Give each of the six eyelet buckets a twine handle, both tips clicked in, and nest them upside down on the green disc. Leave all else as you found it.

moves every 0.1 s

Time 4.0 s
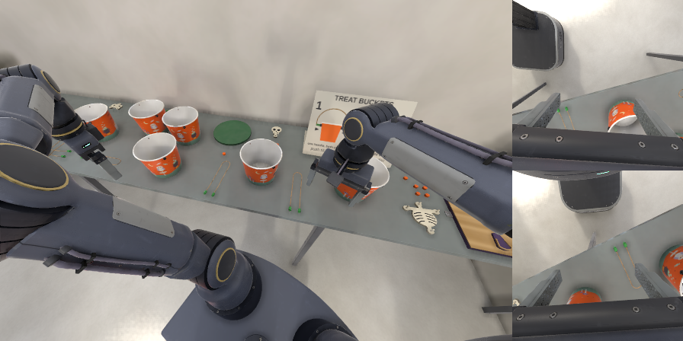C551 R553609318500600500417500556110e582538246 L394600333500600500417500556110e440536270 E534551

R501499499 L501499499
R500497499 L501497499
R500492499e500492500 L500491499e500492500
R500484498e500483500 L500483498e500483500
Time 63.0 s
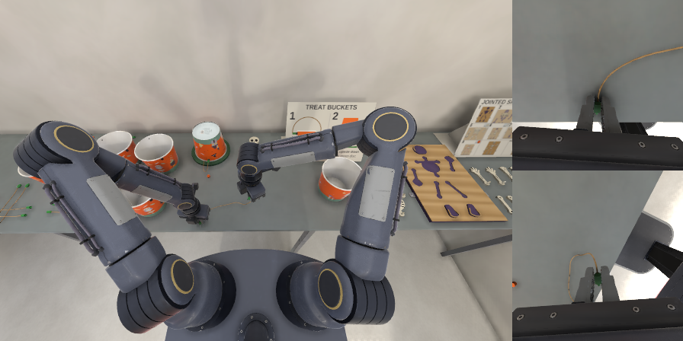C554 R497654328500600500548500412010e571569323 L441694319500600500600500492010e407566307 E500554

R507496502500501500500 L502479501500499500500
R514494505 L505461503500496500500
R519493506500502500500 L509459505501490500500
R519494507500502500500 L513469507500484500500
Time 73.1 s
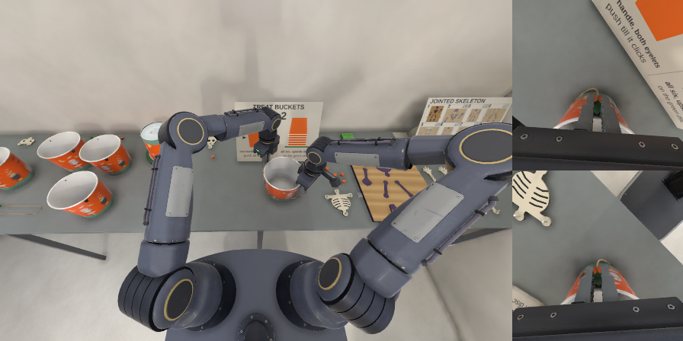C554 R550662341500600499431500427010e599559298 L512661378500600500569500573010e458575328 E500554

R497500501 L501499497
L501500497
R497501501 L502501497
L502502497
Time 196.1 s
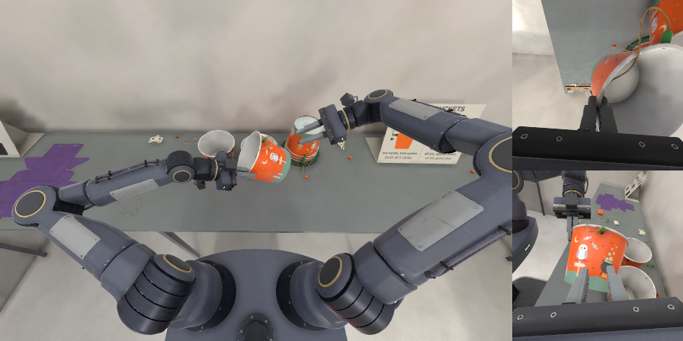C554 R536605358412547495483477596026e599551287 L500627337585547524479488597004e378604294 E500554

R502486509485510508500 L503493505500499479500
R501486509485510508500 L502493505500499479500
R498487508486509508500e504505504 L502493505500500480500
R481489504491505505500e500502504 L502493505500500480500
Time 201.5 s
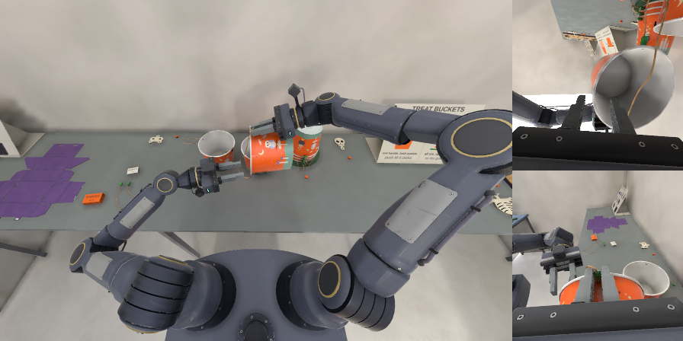C554 R499601360407537496496500600011e590552298 L488623339597508525475499597036e379649276 E500554

R533512494502487485500 L480511503498503518500
R533512494502486485500 L483512504497503520500
R533511493502486485500 L484512504497503520500
R532511494503486485500 L484512504498502520500
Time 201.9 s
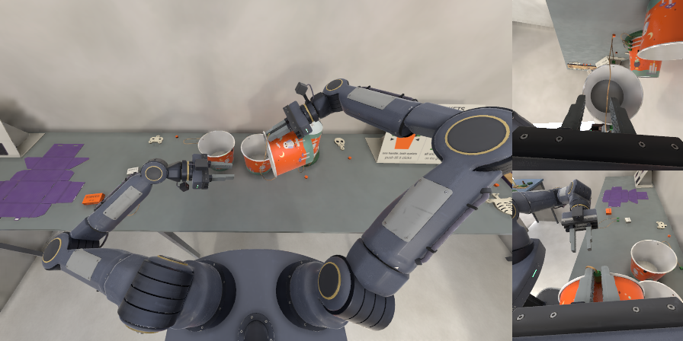C554 R512606358419555481477500597011e588551299 L480628340592534520480497598036e373633277 E500554

R532511494504486486500 L483513505498502520500
R533511495505486486500 L483513505498502520500e498465511
R533511495505486486500 L483512505497503520500
R533510495506486487500 L482512504497503520500
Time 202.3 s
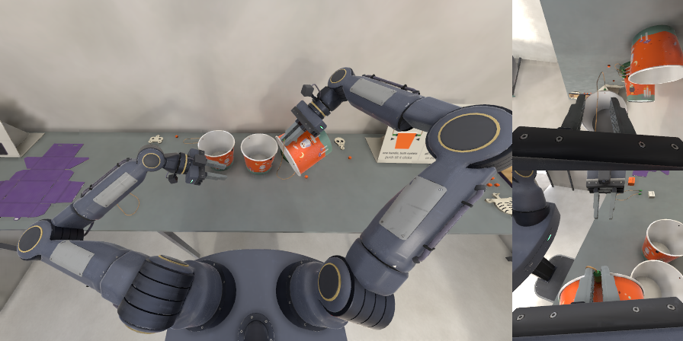C554 R525610356436571471459500591011e587551300 L473633342580559516484495599036e372618281 E500554

R533510495507486487500 L481511505498502520500
R533510496508487487500e501498499 L482512505498502520500
R533510497508487487500 L482511505498502520500
R534510497508486488500 L481511504497503520500
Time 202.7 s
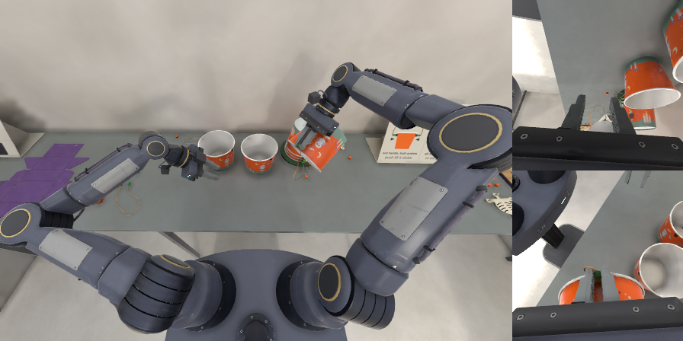C554 R539615355455584469442500582011e587551299 L466639345561579511489495599036e374604285 E500554

R534510497509486488500 L480511504497502521500e511473515
R533509497510486489500 L481510504497502520500
R533509498511486489500 L480510505498502520500
R533509499511486490500 L480510505498503520500
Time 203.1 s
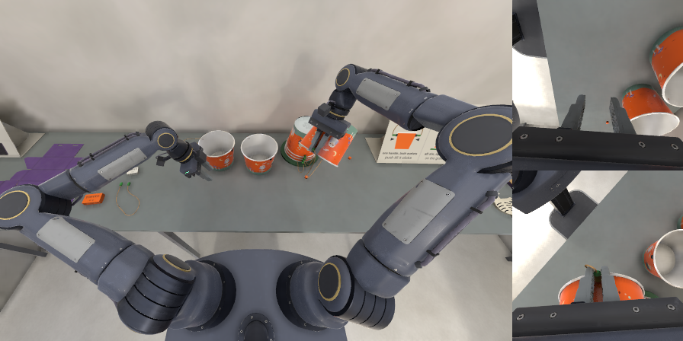C554 R552619354475593474427500569011e587548295 L457643347537593506494496600036e378593291 E500554

R533509499511487490500 L480509505498503521500
R533508499512487491500 L480509505498502521500
R532508499512487492500 L480508505498502520500e516486517
R531508499512486492500 L483507504498502517500
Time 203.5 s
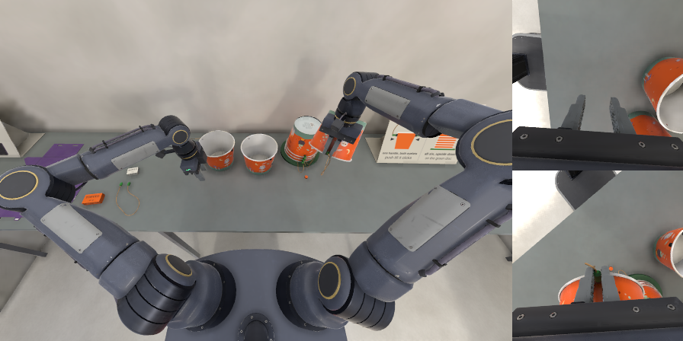C554 R566623355491599487415499553011e588545288 L449647349508600502499498600036e385585297 E500554

R531508500513487493500 L491503502
R531507500514486493500 L497501500499500504500
R531507500514487494500 L499499498500500501500
R531507500514487495500
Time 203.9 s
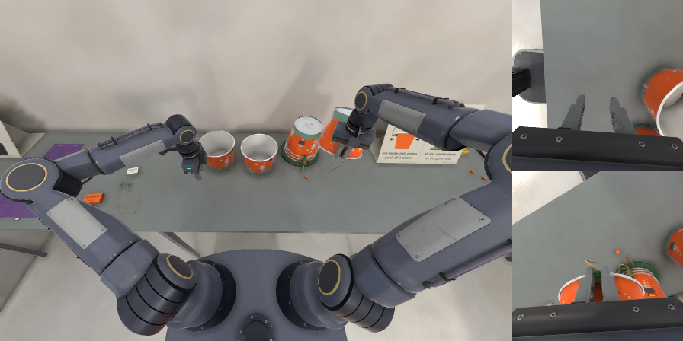C554 R578626355501600505407500536011e589542279 L446649350500600500499500600036e387584300 E500554

R530507500514487496500 L500499499
R530507500514487496500
R529506501514487497500
R529506501514487497500
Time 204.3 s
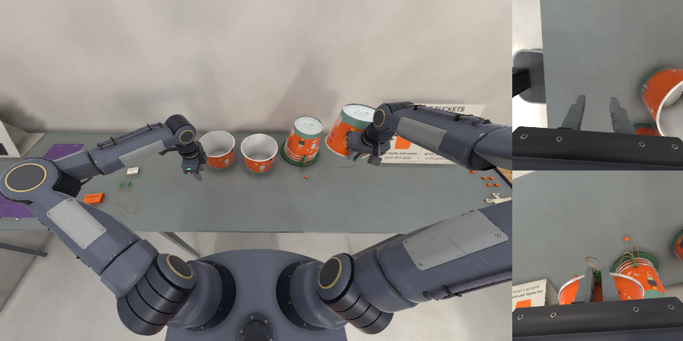C554 R591630356504597525401499517011e590539270 L446648350500600500500500600036e387584300 E500554

R528506500514487498500
R524505500513488499500
R513502500
R504500499503498499500
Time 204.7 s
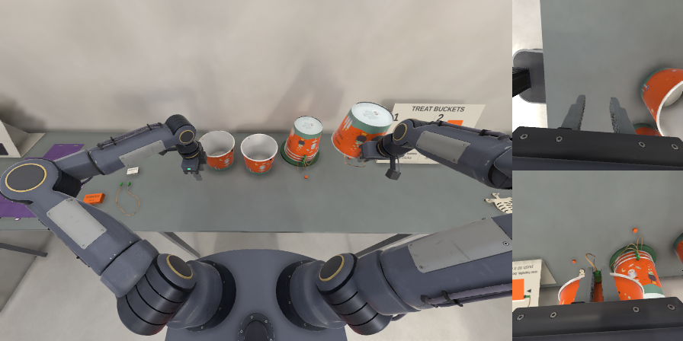C554 R600632356500592540400499502011e590539265 L446648350500600500500500600036e387584300 E500554

hold
hold
hold
hold
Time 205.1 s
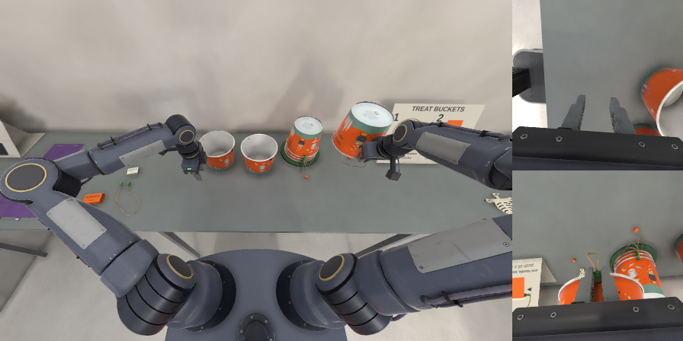C554 R600632356501591541400500502011e590538265 L446649350500600500500500600036e387584300 E500554

hold
hold
hold
R490503520
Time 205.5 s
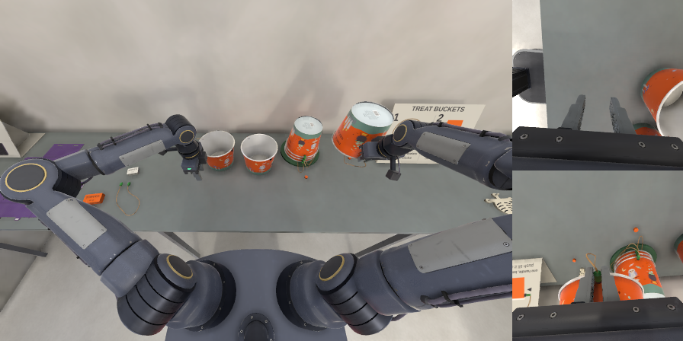C554 R600632356501591541400500502011e590538265 L446649350500600500500500600036e387584300 E500554

R481506540499500500500e515517535
R475509553
R477508551
R479508551
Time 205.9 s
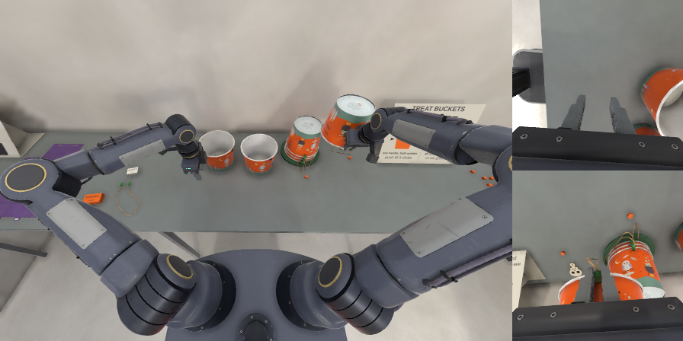C554 R592635372501592539400500502011e595546281 L446648350500600500500500600036e387584300 E500554

R483509551
R484510548
R482509542500500500500
R473506527
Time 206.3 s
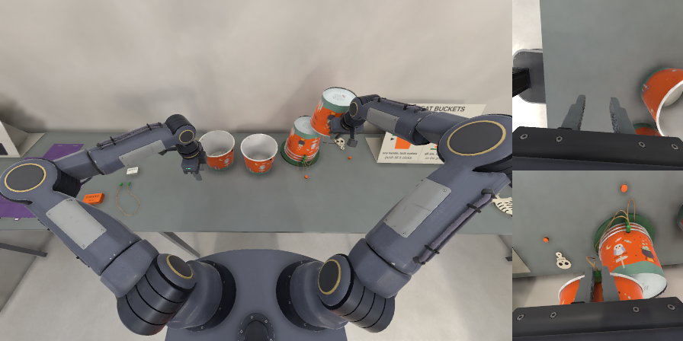C554 R584639395501592539400500502011e593555299 L446648350500600500500500600036e387584299 E500554

R463504514
R458502504
R459505500
R470517499e490505512
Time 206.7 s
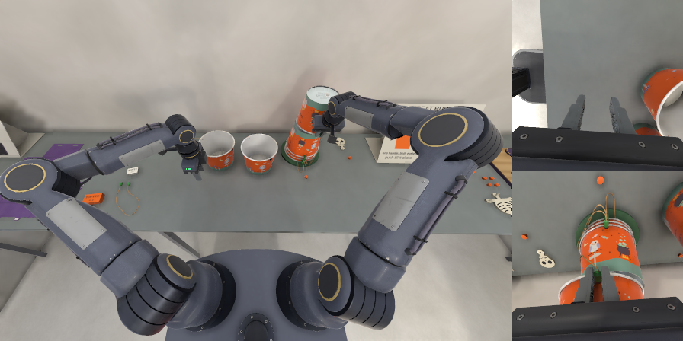C554 R569641399501592539400500502011e586556306 L446648350500600500500500600036e387584299 E500554

R484531499
R494541498
R498542498
R499543497
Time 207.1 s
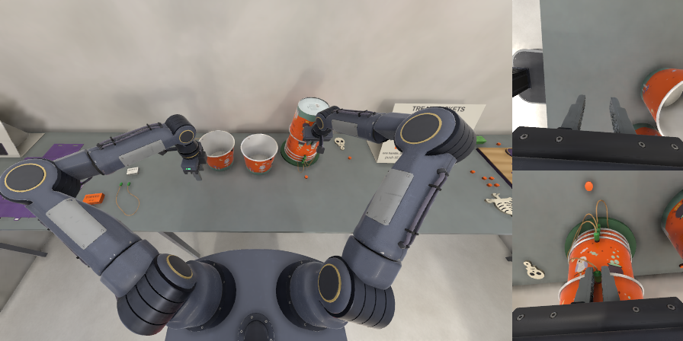C554 R564656399501592539400500502011e584561312 L446648350500600500500500600036e387584299 E500554

R499543497
R499535498
R499526499
R500518499
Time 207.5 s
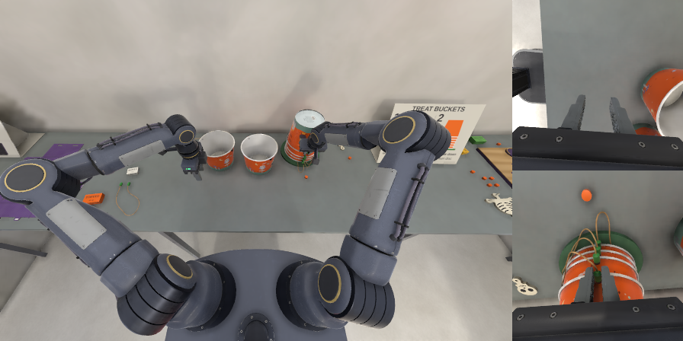C554 R563672398501592539400500502011e582567318 L446648350500600500500500600036e387584299 E500554

R500514499
hold
R500502499
hold
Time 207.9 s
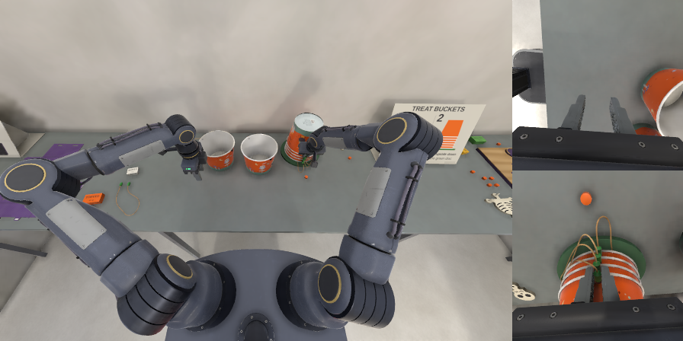C554 R564675398501592539400500502011e581569319 L446648350500600500500500600036e387584299 E500554

hold
hold
R500500499500500500515
hold
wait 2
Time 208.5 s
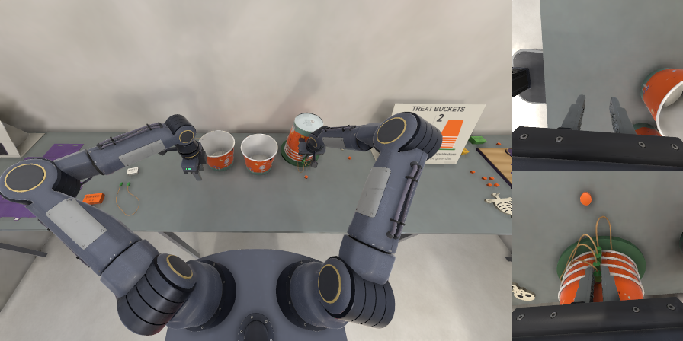C554 R563675398501592539400500502011e581569319 L446648350500600500500500600036e387584299 E500554

hold
hold
hold
hold
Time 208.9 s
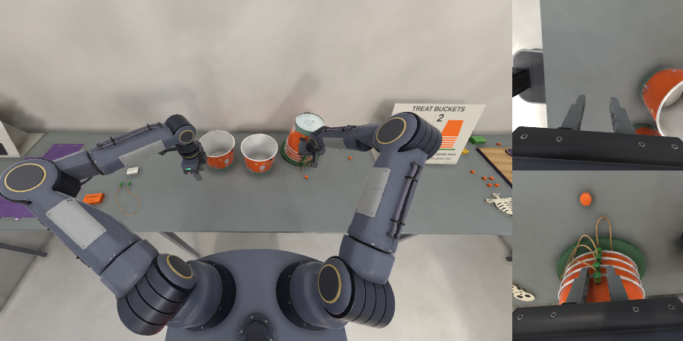C554 R563676398501592539400500502026e581569319 L446648350500600500500500600036e387584299 E500554

R500497497
R500489488
R500479476500499500508
R499473467500498499500e506472475
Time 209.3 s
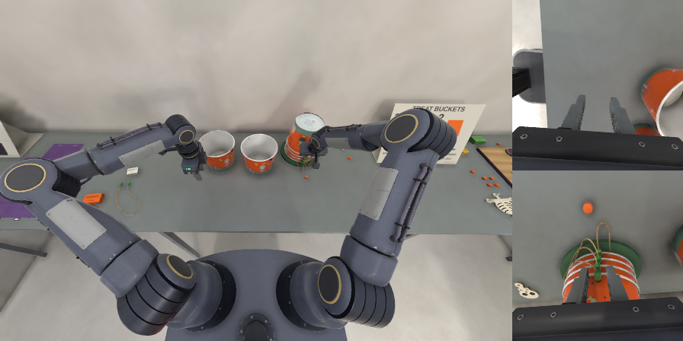C554 R563670392501592539400500501026e582564316 L446648350500600500500500600036e387584299 E500554

R498473462499495498500e506472472
R494473457497491497500e505472469
R491473451496487495500e504471466
R489473448495485494500
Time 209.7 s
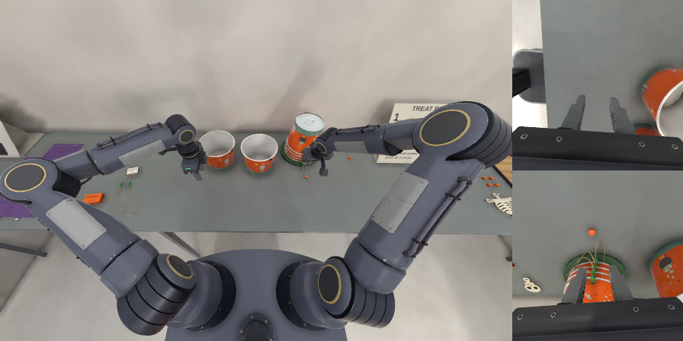C554 R561659374501593536401506487034e584552302 L446648350500600500500500600036e387584299 E500554

R490473448495484494500
R490473447495484495500
R490475450496485495500
R493484468497491497500
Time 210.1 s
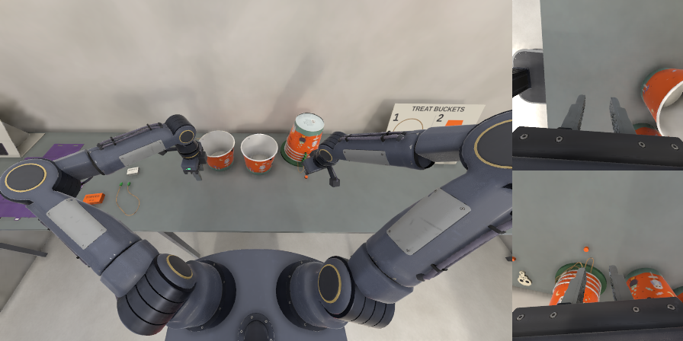C554 R557649354501595531407512466034e585542286 L446648350500600500500500600036e387584300 E500554

R497494487498496499500
hold
R501500500
hold
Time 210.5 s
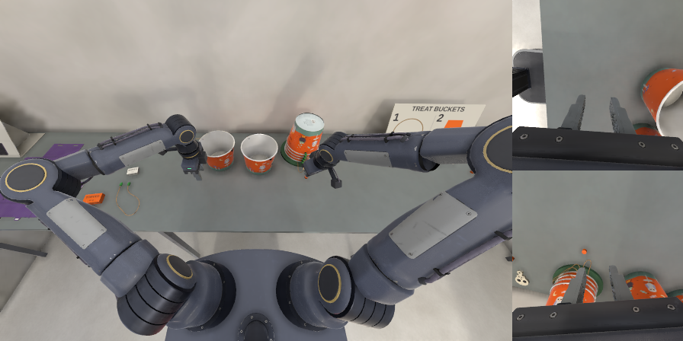C554 R556649353500595530407512464034e585541283 L446649350500600500500500600036e387584300 E500554

B500505500
B500513500
B500524499
B500533499
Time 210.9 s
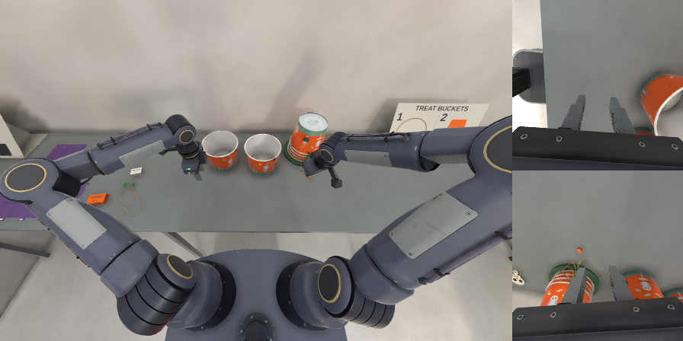C554 R556649353500595530407511464034e586541283 L446648350499600500500500600036e388584300 E500554

B500542498
B500550498
B500557498
B500563498
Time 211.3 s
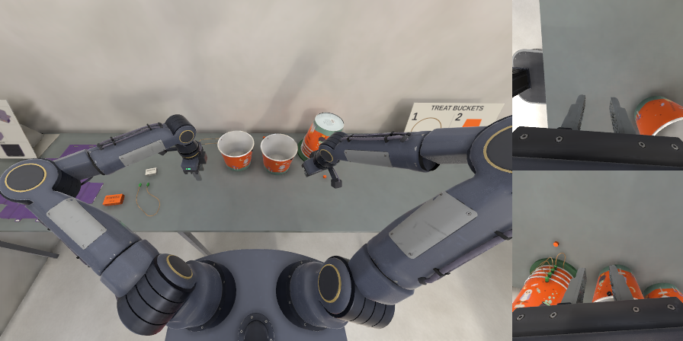C554 R556648353500595530407511464034e588541283 L446648350500600500500500600036e390584300 E500554

B500568498
B500572498
B500573498
B500572498
